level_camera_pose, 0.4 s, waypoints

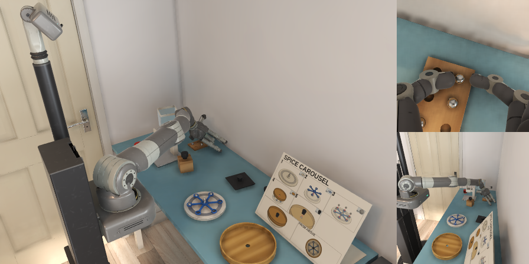R 2 1055 1832, 45 82 36, 70 -8 -71, 21, tips 0 -24 158, 30 125 157, 0 21 160, -30 123 158. Camera 1073, -3 47 88, 100 5 0
R501764708545582536570492429021t500500500i500500500m500500500r500500500

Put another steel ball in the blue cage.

R500765708545582536570492429010t500505500i500499501m500492500r500501499
